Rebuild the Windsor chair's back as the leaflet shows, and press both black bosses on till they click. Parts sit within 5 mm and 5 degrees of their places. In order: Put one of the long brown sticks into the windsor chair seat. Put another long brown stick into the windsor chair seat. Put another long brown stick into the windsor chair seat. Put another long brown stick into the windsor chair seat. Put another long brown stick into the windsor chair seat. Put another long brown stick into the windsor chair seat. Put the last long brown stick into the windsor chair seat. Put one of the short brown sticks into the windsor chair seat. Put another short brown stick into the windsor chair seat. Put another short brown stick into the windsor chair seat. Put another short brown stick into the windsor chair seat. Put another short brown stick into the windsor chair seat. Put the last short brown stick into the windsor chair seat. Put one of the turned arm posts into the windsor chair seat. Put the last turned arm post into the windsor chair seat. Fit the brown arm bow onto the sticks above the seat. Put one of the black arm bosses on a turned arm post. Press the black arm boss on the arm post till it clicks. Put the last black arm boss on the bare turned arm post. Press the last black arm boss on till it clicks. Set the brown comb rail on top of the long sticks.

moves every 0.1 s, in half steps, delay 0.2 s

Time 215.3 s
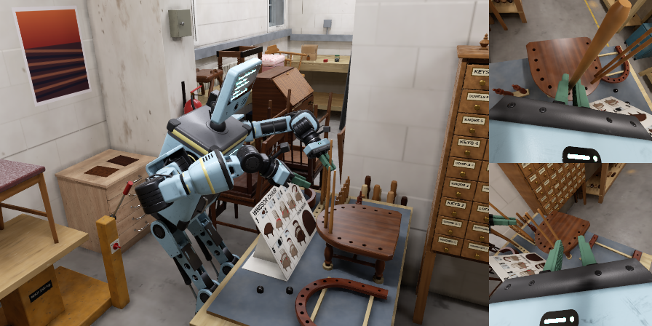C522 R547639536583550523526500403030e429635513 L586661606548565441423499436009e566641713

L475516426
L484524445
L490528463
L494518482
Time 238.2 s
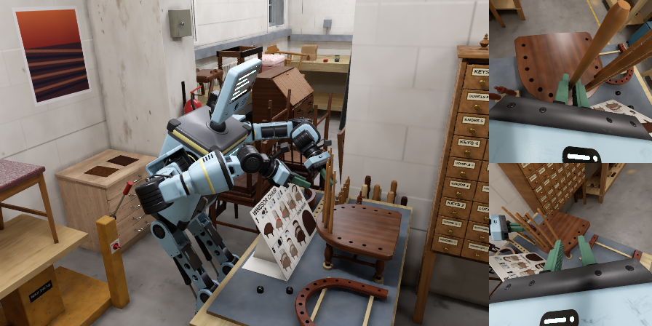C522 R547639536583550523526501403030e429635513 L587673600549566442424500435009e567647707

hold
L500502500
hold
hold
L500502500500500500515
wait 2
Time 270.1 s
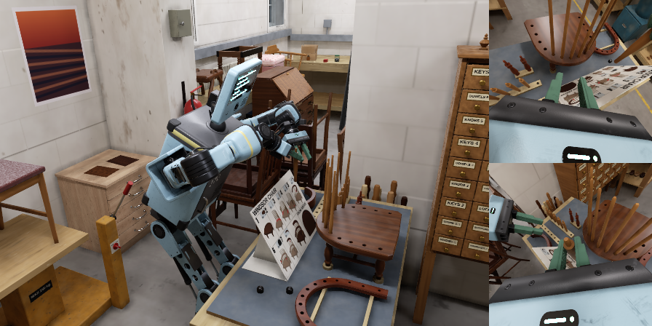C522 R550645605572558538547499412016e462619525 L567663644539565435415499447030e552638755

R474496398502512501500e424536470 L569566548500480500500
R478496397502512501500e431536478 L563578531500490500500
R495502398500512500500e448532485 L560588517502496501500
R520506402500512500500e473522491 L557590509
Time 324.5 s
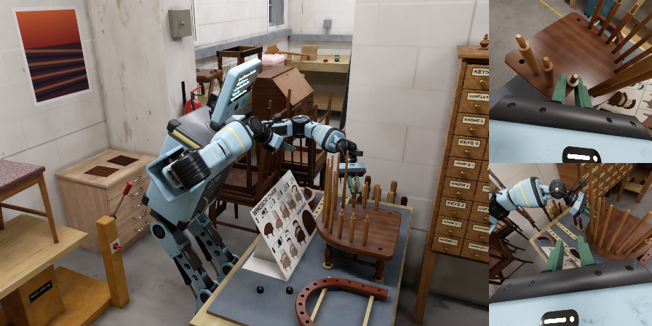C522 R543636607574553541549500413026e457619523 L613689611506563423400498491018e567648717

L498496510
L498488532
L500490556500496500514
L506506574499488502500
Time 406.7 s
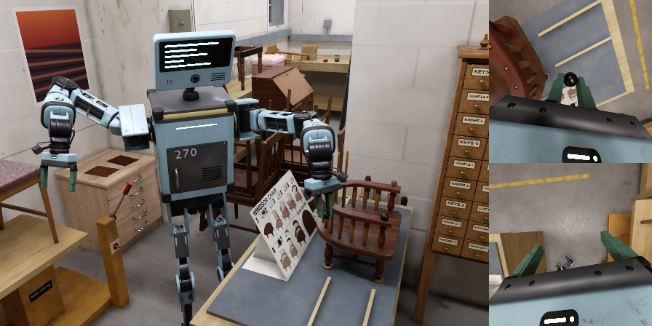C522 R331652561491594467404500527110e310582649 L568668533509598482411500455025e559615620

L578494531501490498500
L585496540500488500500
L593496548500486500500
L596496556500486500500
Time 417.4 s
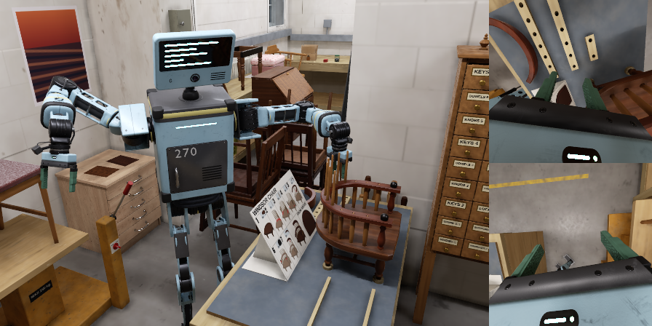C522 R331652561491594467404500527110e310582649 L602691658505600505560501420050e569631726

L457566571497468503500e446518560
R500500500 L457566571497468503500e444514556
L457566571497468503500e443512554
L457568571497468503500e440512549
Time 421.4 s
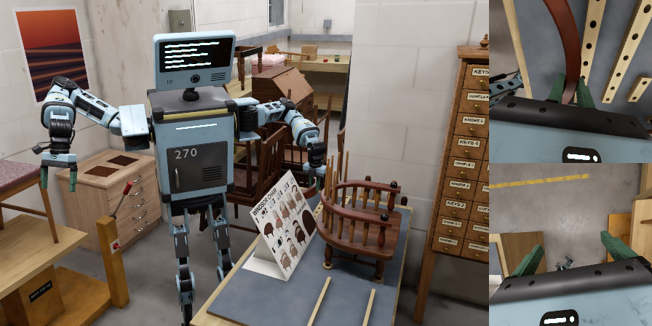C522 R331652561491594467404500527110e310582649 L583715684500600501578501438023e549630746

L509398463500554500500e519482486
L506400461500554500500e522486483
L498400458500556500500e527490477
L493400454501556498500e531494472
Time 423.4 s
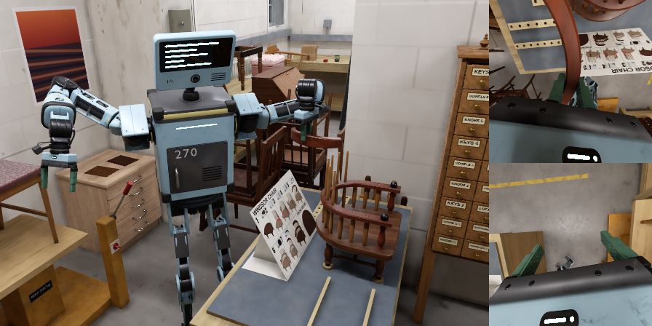C522 R331652561491594468404500527110e310582649 L562638640500600502431501428023e579617706

L491488492500508500500e502488490
L491488492500508500500e499478493
L491486490500508500500e499476497
L485480483500516500500e490446502
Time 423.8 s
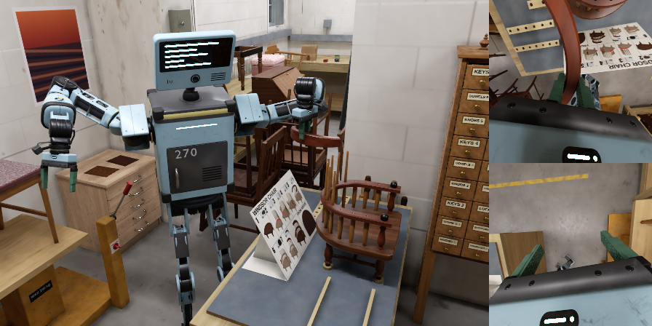C522 R331652561491594468404500527110e310582649 L560635637500600502427501432023e580615702

L477468467500530500500
L471458451500540500500
L480456439499548502500
L496462431499554502500
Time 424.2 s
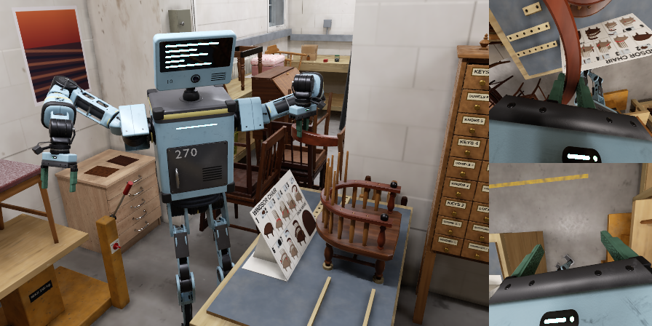C522 R331652561491594467404500527110e310582649 L556629631500600502415501447023e575594700

L520474428497558501500
L542486427498558499500
L561498428498558499500
L572508426498558499500
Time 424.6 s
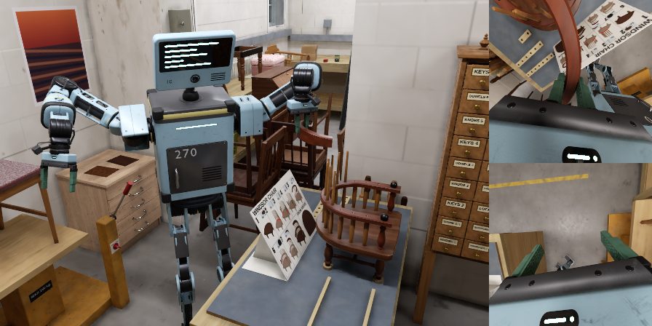C522 R331652561491594468404500527110e310582649 L557623616500600502401500486023e571582688

L581512428498556499500
L581514432498554499500
L560522451498540499500
L532532475499520497500
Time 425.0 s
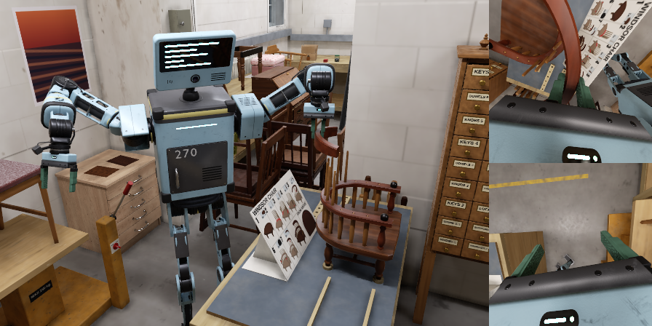C522 R331652561491594468404500527110e310582649 L570625602499600501403499524023e571581678

L514524493499508497500
hold
L502500501
hold
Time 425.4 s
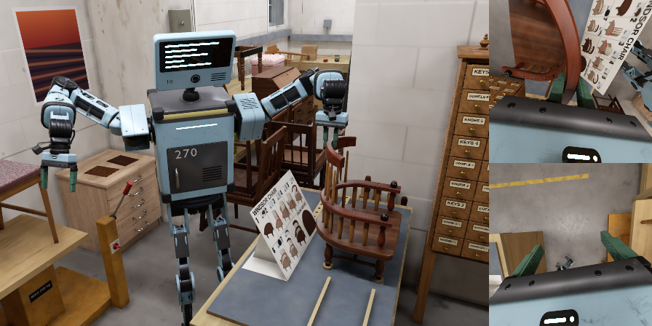C522 R331652561491594467404500527110e310582649 L579631595500600501410499543023e572583672

hold
L500498500
hold
hold
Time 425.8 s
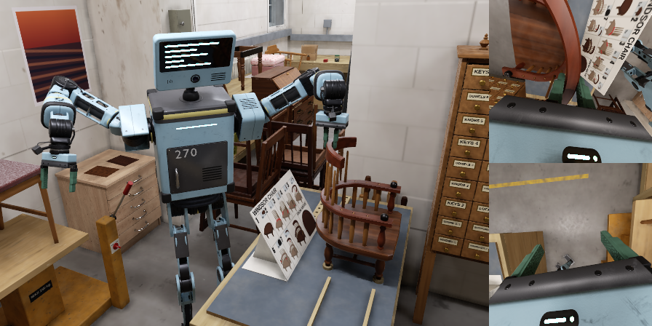C522 R331652561491594467404500527110e310582649 L579631595500600501410500543023e572583672

hold
L498502499
L499506497
L499510497
L497510497499502497500
L496510498
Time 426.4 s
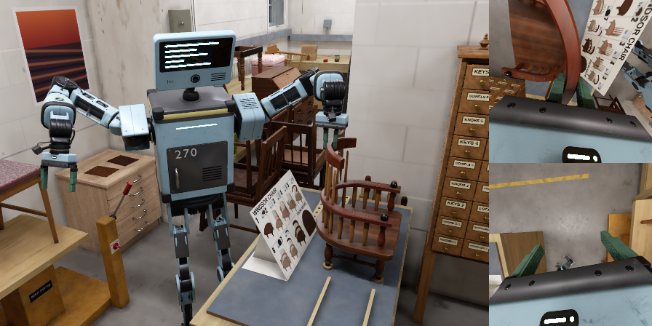C522 R331652561491594468404500527110e310582649 L579632595500600501410500543023e572583672

L498508499
L498508499
L500510500
L500510500
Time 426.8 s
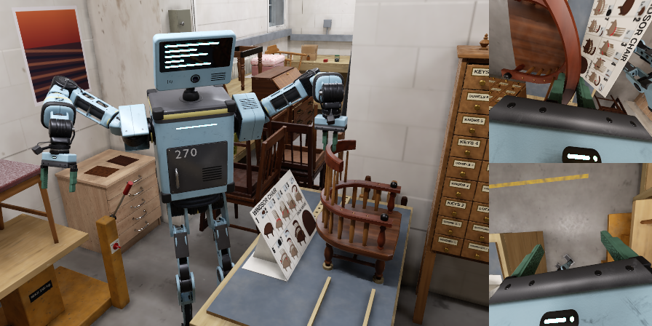C522 R331652561491594467404500527110e310582649 L578634594501600501410501543023e572584672

L500510500
L500510500
L500510500
L500508500
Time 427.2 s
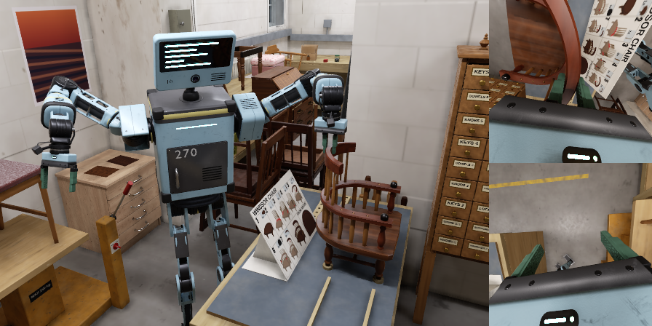C522 R331652561491594467404500527110e310582649 L578636594501600501410501543023e573584672

L500508500
L500508500
L500510500
L500510500
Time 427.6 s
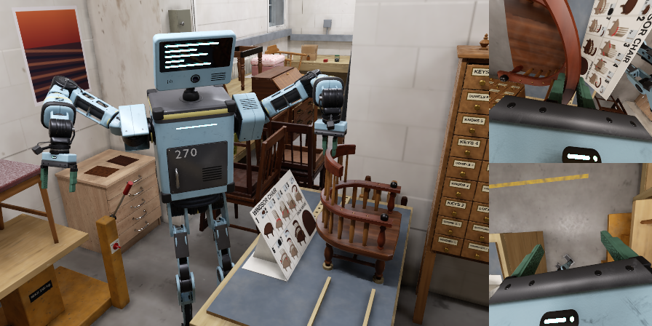C522 R331652561491594467404500527110e310582649 L578639594501600501410501543023e573585672

L500508500
L500506500
hold
hold
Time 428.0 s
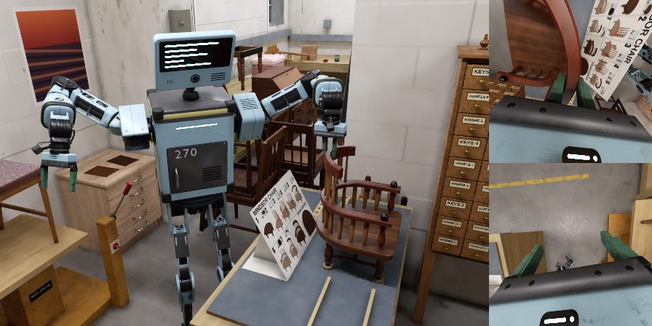C522 R330652561491594467404500527110e310582649 L578640594501600500410501543023e574586672

L500500500
hold
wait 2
L500498500
hold
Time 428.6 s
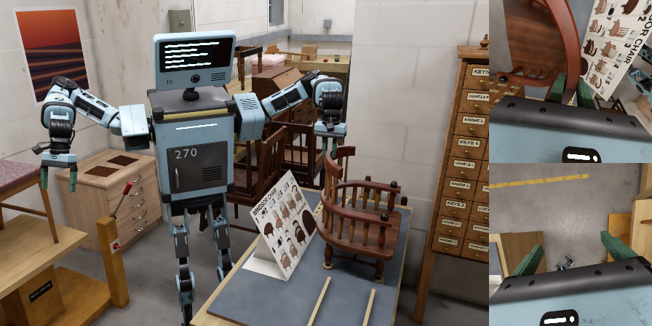C522 R331652561491594468404500527110e310582649 L578640594501600501410501543023e574586672

hold
hold
L500500500500500500521
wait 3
L500498500
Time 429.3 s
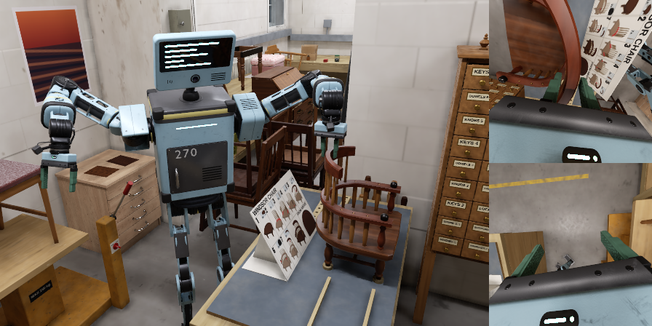C522 R331652561491594467404500527110e310582649 L578640594501600501410501543044e574586672

L500482500
L499462502500500500540
L494444519500500500540
L487434540500500500540
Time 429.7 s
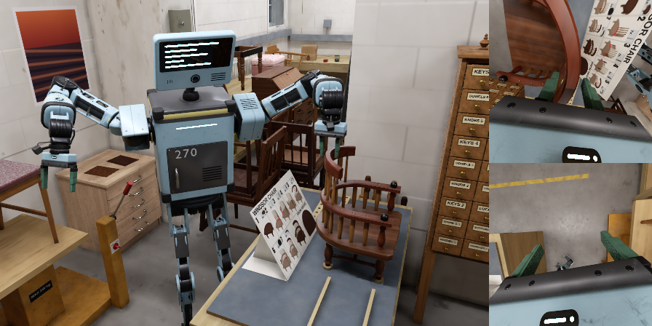C522 R331652561491594468404500527110e310582649 L578639594501600501410501543044e573585672

L480444568500500500540
L473460589500500500531
L471468599
L471468600e509536577
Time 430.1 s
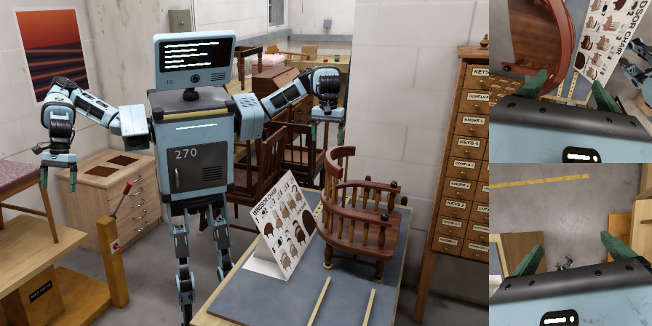C522 R330652561491594468404500527110e310582649 L575626602501600500410501543094e572583679

L470470598e505538570
L468470595
L475476579
L482482558e493512536
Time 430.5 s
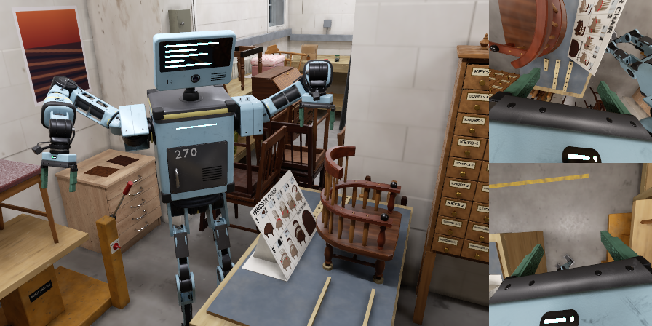C522 R331652561491594467404500527110e310582649 L568617627501600499410501543110e575594700

L491492531e486490527
L495496511
hold
hold
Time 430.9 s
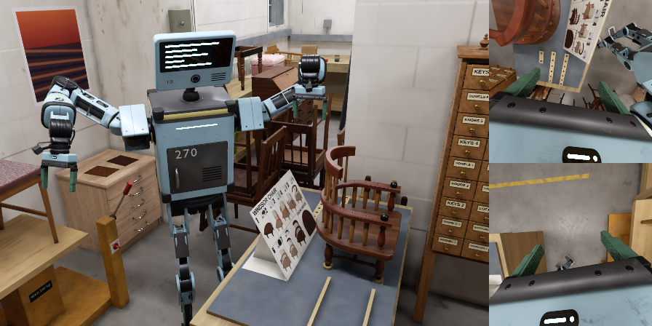C522 R331652561491594467404500527110e310582649 L565614637501600500410501543110e574595705

hold
hold
hold
hold
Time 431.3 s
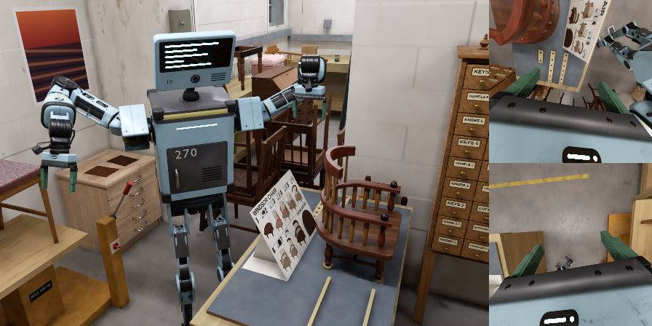C522 R331652561491594467404500527110e310582649 L565614637501600500410500543110e574595705

hold
hold
hold
hold
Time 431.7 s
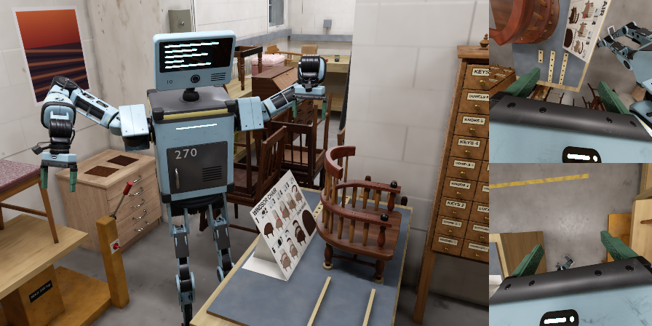C522 R331652561491594467404500527110e310582649 L564614637501600500410500543110e573595705

hold
hold
hold
hold
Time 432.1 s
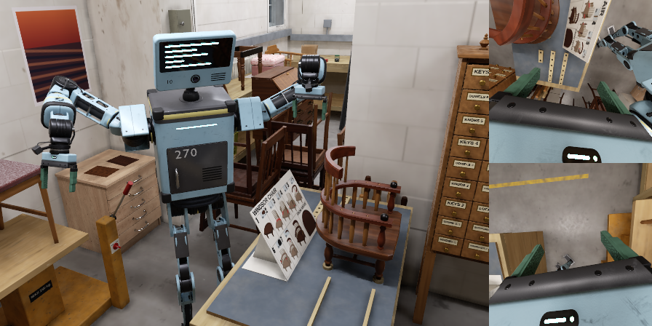C522 R331652561491594467404500527110e310582649 L564614637501600500410500543110e573595705

done
